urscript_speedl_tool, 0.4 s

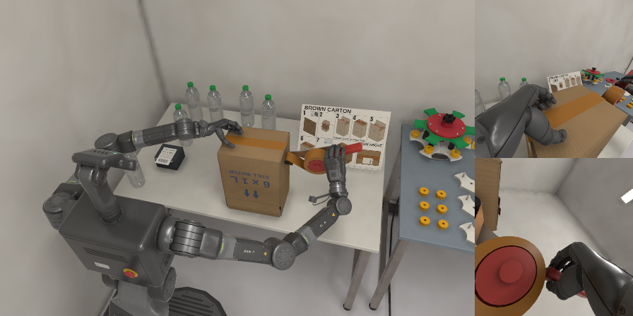R 295 1091 1039, 29 3 96, -36 -92 14, 16, tips 10 26 124, 22 56 124, 5 58 125, -13 59 122, -28 59 110. L -86 1088 1137, 69 69 -21, -46 20 -86, 58, tips 15 -10 125, 21 -83 125, 4 -83 125, -13 -84 121, -28 -86 109. Base. Camera 2228, -5 73 68, 100 7 0

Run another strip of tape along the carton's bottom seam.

speedl(in_tool([-0.009, 0.016, -0.001, 0.01, 0.03, 0.38]), a=5) # right
rq_move(252) # right
set_thumb([0.009, 0.003, -0.002]) # right
set_index([0.002, 0.011, 0.006]) # right
set_middle([-0.001, 0.002, 0.000]) # right
set_ring([0.000, 0.000, 0.000]) # right
set_little([0.000, 0.000, 0.000]) # right
speedl(in_tool([-0.001, -0.001, 0.000, 0.00, 0.00, 0.00]), a=5) # left
rq_move(88) # left
set_thumb([-0.004, 0.000, 0.001]) # left
set_index([0.000, 0.000, 0.000]) # left
set_middle([0.000, 0.000, 0.000]) # left
set_ring([0.000, 0.000, 0.000]) # left
set_little([0.000, 0.000, 0.000]) # left
set_base([0.000, 0.000, 0.000])
